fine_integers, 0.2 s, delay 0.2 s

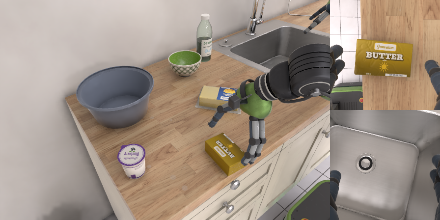R 588 -224 85, 54 16 -82, 34 -94 4, 126, tips 0 -75 146, 12 74 147, -12 74 147. L 322 572 71, 9 41 -91, 99 -10 5, 118, tips 0 68 146, 12 -67 147, -12 -67 147. Camera 69 901 500, 66 -40 -64, -56 -83 -7
58811,-22360,8467,-28922,-5233,-9106,12610,0,-7485,14559,1151,7364,14674,-1151,7363,14674,32188,57227,7117,-21041,-19148,-5119,11801,0,6827,14575,1152,-6684,14690,-1152,-6685,14690

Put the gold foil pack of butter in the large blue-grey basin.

58823,-22372,8458,-28921,-5234,-9108,12610,0,-7483,14560,1152,7360,14675,-1151,7360,14675,32413,57789,2773,-20980,-19282,-5334,10498,0,6133,14576,1151,-5988,14692,-1151,-5988,14692
